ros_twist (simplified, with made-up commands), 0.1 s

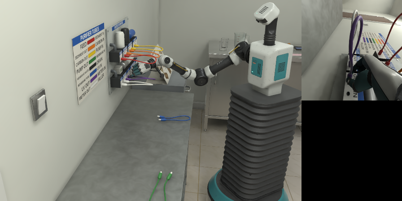R 706 -446 1034, 77 -42 -47, 58 77 26, 1, tips 16 36 123, 16 59 124, 7 45 63, -10 42 57, -22 41 51. Base. Camera 1415 1257 1668, -41 -82 -40, -90 45 0

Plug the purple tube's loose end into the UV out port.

twist: {linear: {x: -0.019, y: 0.014, z: 0.000}, angular: {x: 0.00, y: 0.00, z: 0.00}}
gripper: {position: 0.000}
thumb: {thumb_x: 0.000, thumb_y: 0.000, thumb_z: 0.000}
index: {index_x: 0.000, index_y: 0.000, index_z: 0.000}
middle: {middle_x: 0.000, middle_y: 0.000, middle_z: 0.000}
ring: {ring_x: 0.000, ring_y: 0.000, ring_z: 0.000}
little: {little_x: 0.000, little_y: 0.000, little_z: 0.000}
cmd_vel: {linear: {x: 0.000, y: 0.000}, angular: {z: 0.00}}
